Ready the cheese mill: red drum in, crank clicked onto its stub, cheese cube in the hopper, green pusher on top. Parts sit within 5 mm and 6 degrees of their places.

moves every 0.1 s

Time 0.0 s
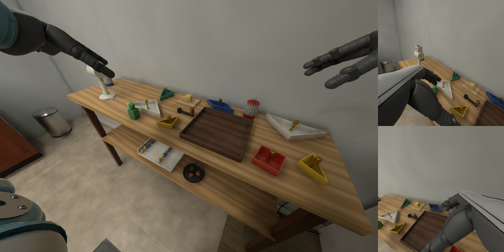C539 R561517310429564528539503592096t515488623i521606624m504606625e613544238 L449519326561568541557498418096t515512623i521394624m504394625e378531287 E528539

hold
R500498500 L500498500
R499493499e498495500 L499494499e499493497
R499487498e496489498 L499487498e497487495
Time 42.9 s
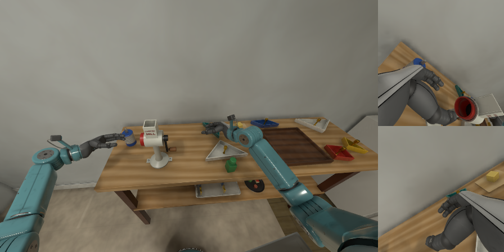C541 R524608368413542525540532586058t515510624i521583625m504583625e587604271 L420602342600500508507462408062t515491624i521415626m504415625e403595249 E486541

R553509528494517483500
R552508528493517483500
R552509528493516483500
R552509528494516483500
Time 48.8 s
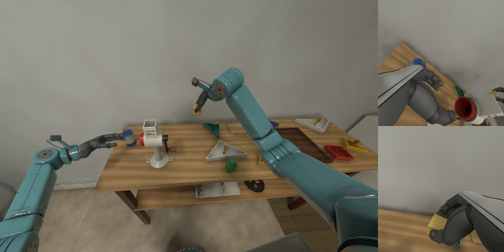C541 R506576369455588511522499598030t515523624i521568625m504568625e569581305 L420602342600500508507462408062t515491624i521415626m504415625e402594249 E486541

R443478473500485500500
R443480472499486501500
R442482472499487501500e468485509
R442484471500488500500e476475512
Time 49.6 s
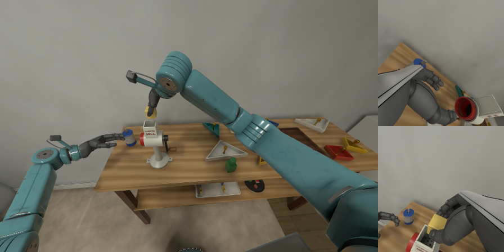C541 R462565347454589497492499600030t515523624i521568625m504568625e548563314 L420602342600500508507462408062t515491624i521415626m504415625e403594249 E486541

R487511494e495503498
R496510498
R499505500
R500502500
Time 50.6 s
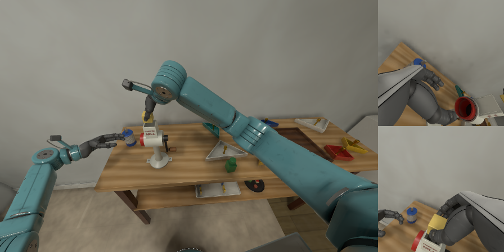C541 R459569346453588497492499600030t515523624i521568625m504568625e546565313 L420602342600500508507462408062t515491624i521415626m504415625e402594249 E486541

R501508500500500501500
R501509500
R501509501
R500509501
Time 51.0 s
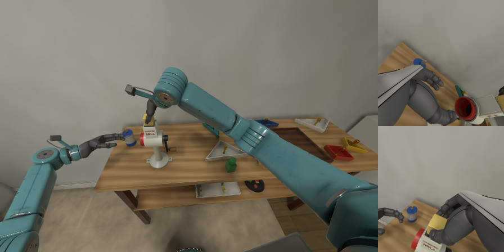C541 R460573346452588497492499600030t515523624i521568625m504568625e548568312 L420602342600500508507462408062t515491624i521415626m504415625e402594249 E486541

R500508500
R500505500
R500503500
hold
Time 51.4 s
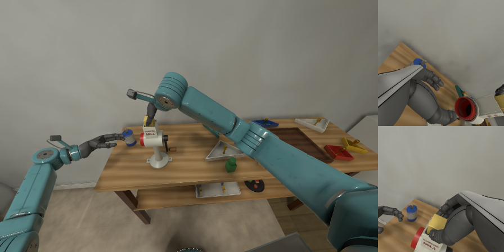C541 R460575346452588497492499600030t515523624i521568625m504568625e548569312 L420602342600500508507462408062t515491624i521415626m504415625e402594249 E486541

hold
Rt499508499m500498500
hold
hold
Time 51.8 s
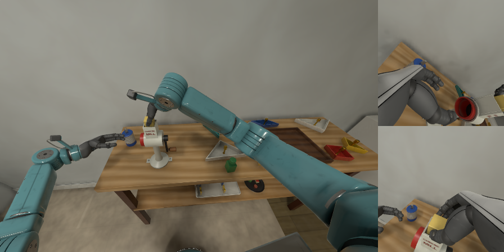C541 R460575346452588497492499600030t514523624i521568625m504569626e548569311 L420602342600500508507462408062t515491624i521415626m504415625e402594249 E486541

Rt501504499i500497499m500499499
Rt501500500i500501500
Rt501499500m500501500
Rt501499500i500502500m500502500
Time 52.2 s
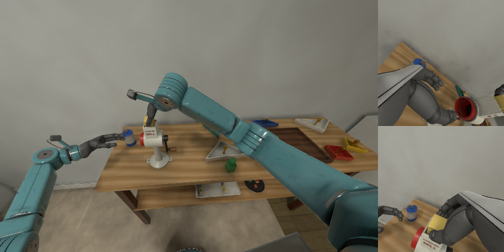C541 R460575346452588497492499600032t514522624i521569625m504569625e548569311 L420602342600500508507462408062t515491624i521415626m504415625e402594249 E486541

Rt500498500i500502500m500503500
Rt500497500i500503500m500503500
Rt500492500i500509500m500509500
Rt501487500i500513500m500513500
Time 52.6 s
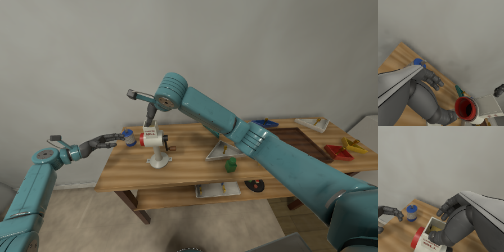C541 R460575346452588497492499600038t514520624i521572625m504573625e548569311 L420602342600500508507462408062t515491624i521415626m504415625e402594249 E486541

Rt501490500i500511500
hold
hold
hold
R501498500
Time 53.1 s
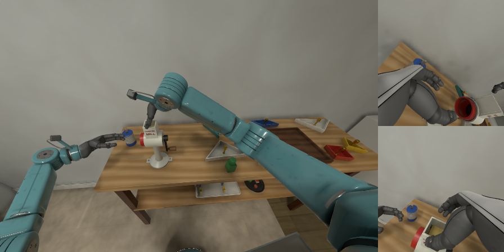C541 R460575346452588497492499600061t515509624i521584626m504585625e548569311 L420602342600500508507462408062t515491624i521415626m504415625e402594249 E486541

R503495500
R508489500500499500500
R514481500500497499500
R526477498500491497500
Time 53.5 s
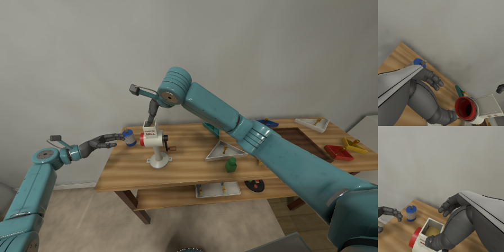C541 R463571346453588496490499600061t515509624i521584626m504585625e550567312 L420602342600500508507462408062t515491624i521415626m504415625e402594249 E486541

R539480494499482494500
R550491490500474492500
R557503488502469492500
R560514487505467492500
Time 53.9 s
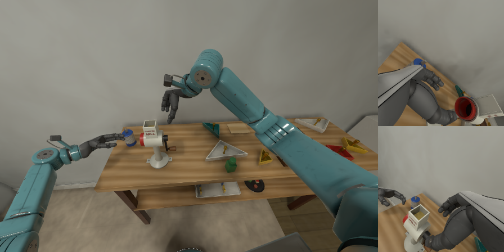C541 R479566343463592485464501593061t515509624i521585626m504585625e567565313 L420602342600500508507462408062t515491624i521415626m504415625e402594249 E486541

R561521486508467493500
R560526485511468494500
R558529484514470495500
R556532484517472494500
